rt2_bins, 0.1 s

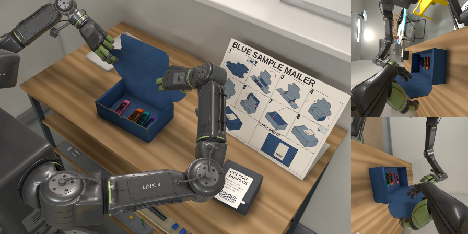R 581 -145 178, 52 35 -78, -51 86 5, 61, tips 15 9 124, 24 84 125, 6 84 125, -10 40 66, -22 39 60. L 582 144 182, 49 -39 -78, 56 83 -6, 60, tips 15 -9 124, 24 -84 125, 6 -84 125, -10 -40 66, -22 -39 60. Base. Camera -131 -680 999, 54 41 -73, 60 -80 0

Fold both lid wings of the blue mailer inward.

0 128 128 128 128 128 128 96 128 128 128 128 128 128 128 128 128 128 128 128 128 128 128 130 121 128 128 128 128 94 128 128 128 128 128 128 128 128 128 128 128 128 128 128 128 128 128 128
